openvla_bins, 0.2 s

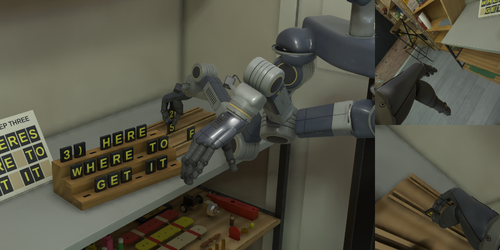R -57 -15 2214, -8 91 40, -77 -31 55, 11, tips 15 33 124, 23 59 125, 6 60 125, -10 40 66, -21 39 59. L 49 101 1370, -2 93 36, 91 -13 39, 96, tips 15 12 123, 21 -106 124, 4 -106 125, -13 -107 122, -28 -104 102. Base. Camera 843, 2 -93 -36

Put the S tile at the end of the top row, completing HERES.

128 129 129 128 128 128 13 128 129 128 128 127 128 128 126 128 128 128 128 128 128 128 128 128 128 128 128 128 255 128 128 128 128 128 128 128 128 128 128 128 128 128 128 128 128 128 128
